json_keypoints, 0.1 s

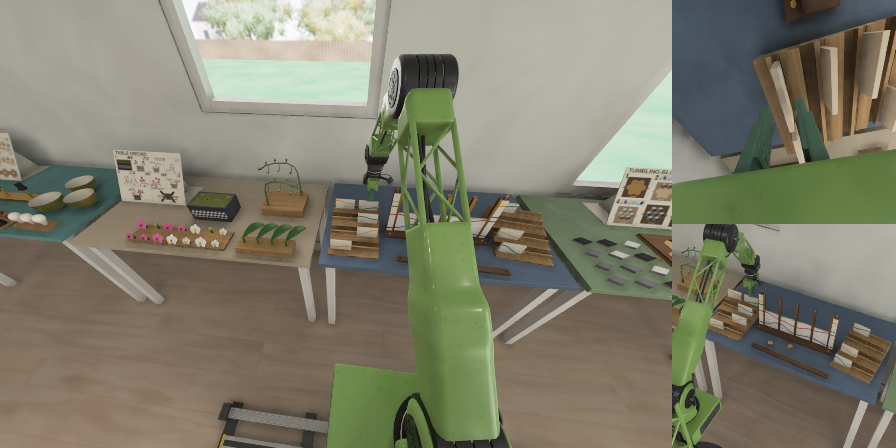R 935 133 891, 0 0 -100, -100 0 0, 28. Base. Camera 21 204 1588, 71 8 -70, 11 -99 0
{"arm": {"points": [935.3, 132.5, 1011.4, 959.4, 132.7, 891.4, 911.3, 132.8, 891.4]}, "base": [0.0, 0.0, 0.000]}

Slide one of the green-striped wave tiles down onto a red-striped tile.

{"arm": {"points": [936.1, 132.8, 1009.8, 960.3, 133.2, 889.9, 912.2, 133.3, 889.8]}, "base": [0.0, 0.1, 0.000]}
